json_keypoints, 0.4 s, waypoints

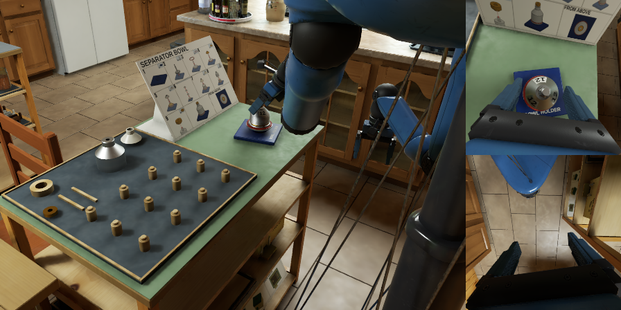R 361 -302 879, -2 1 -100, 75 66 -1, 94. L 664 -33 995, 50 27 -83, 47 -88 0, 82. Base. Camera -429 647 1579, 75 -40 -53, -45 -89 2
{"right": {"points": [363.2, -303.0, 998.8, 318.0, -339.8, 879.4, 403.4, -264.3, 878.2]}, "left": {"points": [605.0, -64.8, 1093.8, 688.7, -77.7, 994.6, 640.2, 12.4, 994.7]}, "base": [0.0, 0.0, 0.000]}

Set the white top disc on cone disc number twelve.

{"right": {"points": [362.9, -303.0, 998.9, 317.7, -339.9, 879.5, 403.1, -264.3, 878.4]}, "left": {"points": [583.0, -57.9, 1165.7, 658.6, -53.2, 1067.2, 628.2, 3.5, 1067.5]}, "base": [0.0, -0.1, 0.000]}
